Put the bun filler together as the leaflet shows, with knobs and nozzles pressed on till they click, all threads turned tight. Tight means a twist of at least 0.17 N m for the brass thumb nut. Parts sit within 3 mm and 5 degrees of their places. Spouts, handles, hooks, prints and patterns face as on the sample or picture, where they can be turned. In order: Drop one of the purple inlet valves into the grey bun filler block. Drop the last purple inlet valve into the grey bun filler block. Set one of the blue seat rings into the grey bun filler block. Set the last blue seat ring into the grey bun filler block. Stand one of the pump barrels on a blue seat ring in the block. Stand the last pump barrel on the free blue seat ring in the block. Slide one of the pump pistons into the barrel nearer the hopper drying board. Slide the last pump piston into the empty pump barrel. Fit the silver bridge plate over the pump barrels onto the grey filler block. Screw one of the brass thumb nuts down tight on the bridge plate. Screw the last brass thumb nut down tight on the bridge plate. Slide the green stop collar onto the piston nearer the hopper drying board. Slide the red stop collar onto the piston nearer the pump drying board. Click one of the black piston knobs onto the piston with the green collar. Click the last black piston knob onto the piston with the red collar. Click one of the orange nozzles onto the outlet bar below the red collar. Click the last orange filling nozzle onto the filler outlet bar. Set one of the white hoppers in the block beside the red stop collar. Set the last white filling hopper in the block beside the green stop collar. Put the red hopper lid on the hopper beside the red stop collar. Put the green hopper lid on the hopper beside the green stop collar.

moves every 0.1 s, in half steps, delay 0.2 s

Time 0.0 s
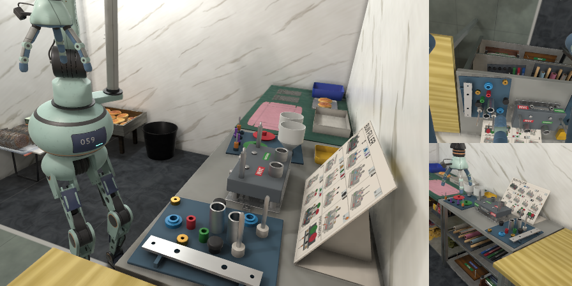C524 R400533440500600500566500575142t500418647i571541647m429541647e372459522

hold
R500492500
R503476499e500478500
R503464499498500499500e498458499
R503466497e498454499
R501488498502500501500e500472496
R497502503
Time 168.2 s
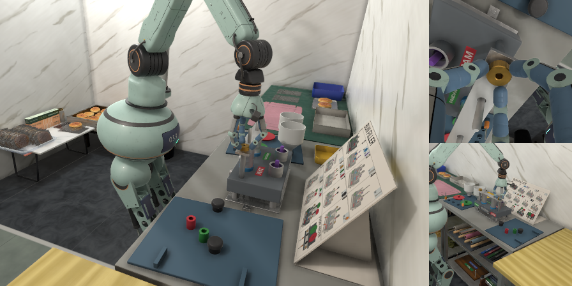C524 R525583442500600500402500521030t500476646i519510646m479512646e480468494

R500498500500392500500
R500500500500390500500
R500500500500392500500i501501500
R500500500500394500500t500499500
R500500500500392500500
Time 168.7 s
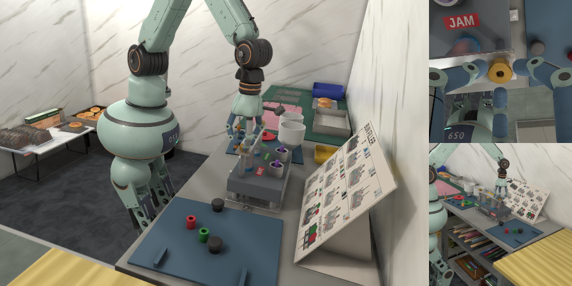C524 R525583442500600500429500429033t500476646i522512646m478512646e480468494

R500500500500394500500
R500500500500392500500
R500500500500392500500
R500500500500392500500
R501500498500394500500
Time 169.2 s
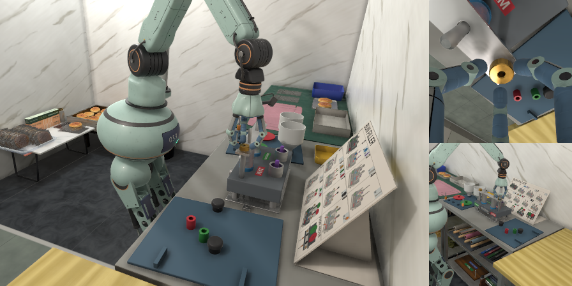C524 R525583442500600500524500403034t500475646i522512646m478512646e480468494

R501500498500392500500
R500500500500394500500
R499500502500394500500
R500500500499392502500
R500500500499394502500
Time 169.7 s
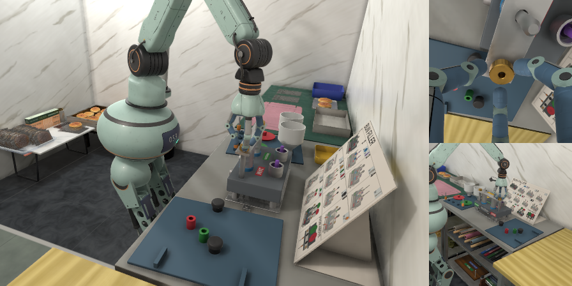C524 R526583442500600500595500470034t500475646i522512646m478512646e479468494

R500500500500392500500
R500500500500394500500
R500500500500396500500
R500500500500394500500
R500502500500392500500
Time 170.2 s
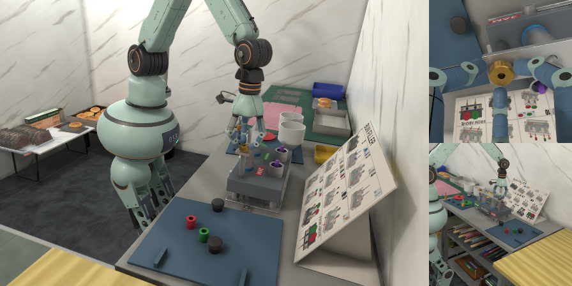C524 R526583442500600500577500564034t500475646i522512646m478512646e480468494

R500504500500392500500
R500504500500394500500
R500504500500396500500t500505500i496498500m504498500
R500502500500408500500
R500502500500426500500
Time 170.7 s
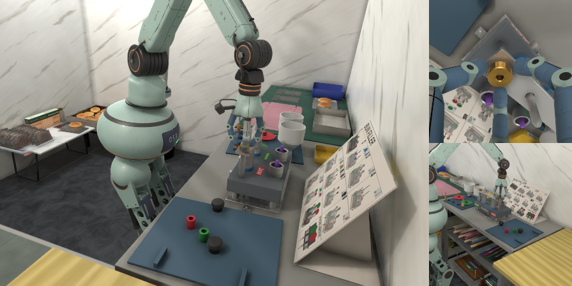C524 R525584442500600500487500599033t500475646i522512646m479512646e480469494

R500500500500458500500t500505500i496498500m500501500
Rt500499500i496498500
Rt500499500
Rt500502499i500501500m501500500
R500502500500506500500t500506498i496498498m505497498
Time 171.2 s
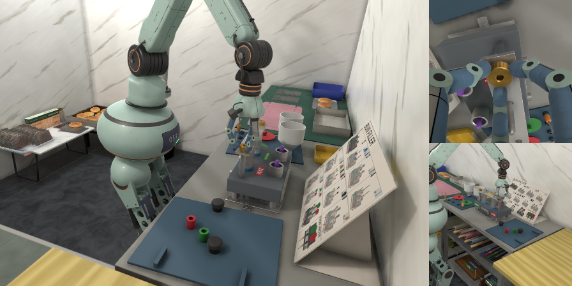C524 R525584442500600500453500588027t500478647i516509647m480512647e480469494

R500502500500530500500t500508497i495497497m507496497
R499500502500560500500t500505498i495497498m505497498
R499500502500584500500t500505499i494497498m506497498
R500500500500600500500t500506498i493496497m507496497
R500500500500606500500t500507498m508496497
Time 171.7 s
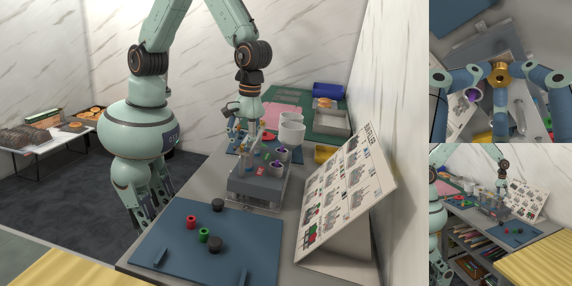C524 R526584442500600500491500600024t500480646i516509646m481511646e480469494

R500500500500608500500t500508497i491495496m509495496
R500500500500608500500t500509496i490494495m510494495
R500500500500608500500m510493495
R500500500500608500500
R500500500500608500500
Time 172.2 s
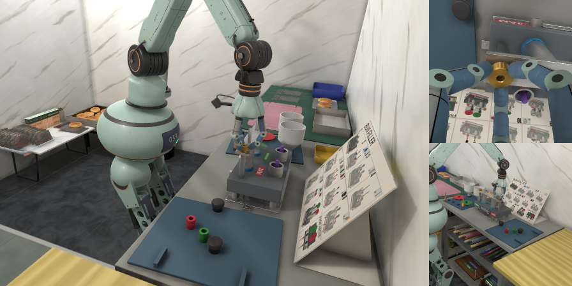C524 R526584442500600500580500560023t500481646i516509646m482512646e480469494

R501500498500608500500
R499500497500608500500
R499500497500606500500
R499500497500608500500
R499500497500608500500
